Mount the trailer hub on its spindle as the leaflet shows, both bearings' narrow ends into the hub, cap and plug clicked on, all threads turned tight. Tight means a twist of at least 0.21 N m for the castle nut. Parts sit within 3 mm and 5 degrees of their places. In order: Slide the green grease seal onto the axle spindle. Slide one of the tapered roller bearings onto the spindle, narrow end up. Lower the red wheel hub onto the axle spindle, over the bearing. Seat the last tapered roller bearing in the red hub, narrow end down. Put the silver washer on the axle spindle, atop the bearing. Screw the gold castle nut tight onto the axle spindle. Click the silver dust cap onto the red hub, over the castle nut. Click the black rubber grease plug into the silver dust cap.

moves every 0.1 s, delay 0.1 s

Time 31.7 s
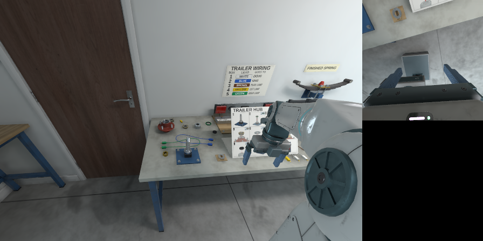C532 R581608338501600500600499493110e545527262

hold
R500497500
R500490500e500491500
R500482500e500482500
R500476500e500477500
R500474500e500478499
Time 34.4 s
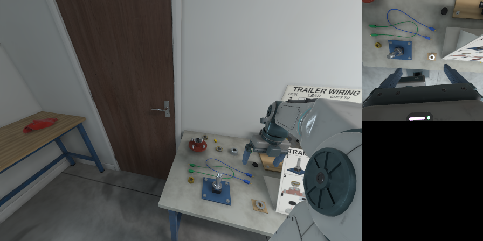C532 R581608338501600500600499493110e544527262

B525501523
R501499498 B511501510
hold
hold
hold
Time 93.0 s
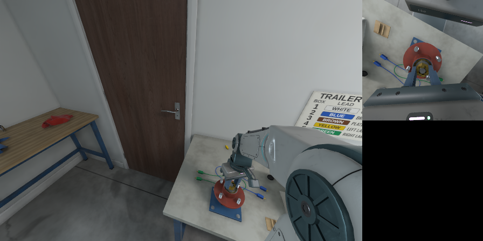C532 R555634331500600500402500478029e538527259

hold
R501498500
hold
hold
R501498500500500500513
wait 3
R500500500500487500500
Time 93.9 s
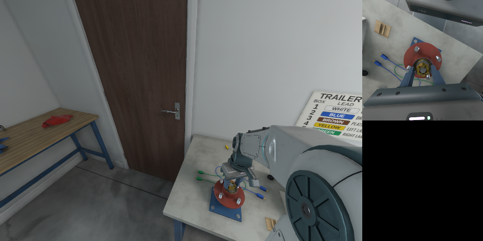C532 R556633331500600501402500478042e538527259

R500500500500464500500
R500500500500447500500
R500500500500441500500
R500500500500441500500
R499500500500441500500
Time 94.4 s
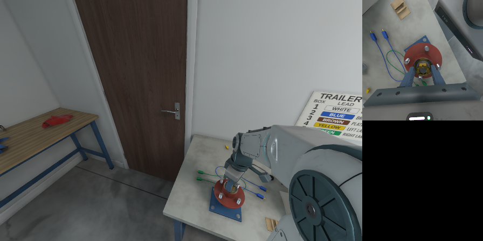C532 R556633331500600500437500423042e539527259

R500500500501440500500
R500500499501440500500
R500500499500441500500
R500501500500441500500
R500501501500440500500
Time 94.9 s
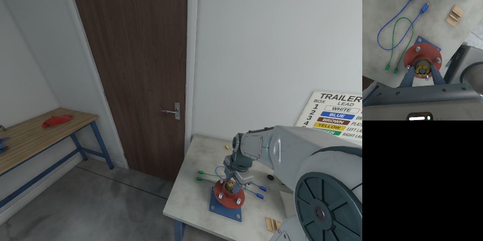C532 R555633331500600500539500408042e540527259

R500500500500440500500
R500499500501440500500
R500500500501441500500
R500500500500441500500
R500500500500440500500
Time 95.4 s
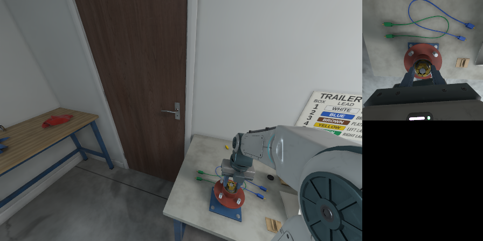C532 R555633331500600500600500492042e541527259

R500500500501440500500
R500500499501441500500
R500500500500441500500
R500500500500440500500
R501500500501440500500
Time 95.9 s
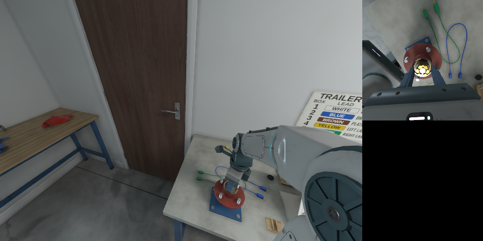C532 R555633331500600500553500585042e542527259

R500500500501440500500
R500500500501441500500
R500500500500441500500
R501500500500453500500
R500500500500476500500
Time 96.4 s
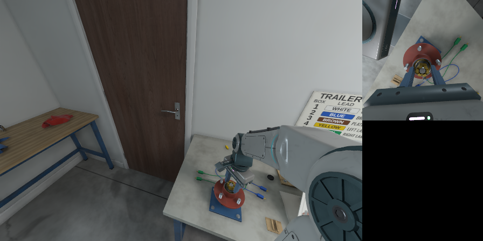C532 R555633331500600500450500586042e543527259

R500500500501494500460
R500499500501500500460
R500499500500500500471
hold
R500499500500513500500
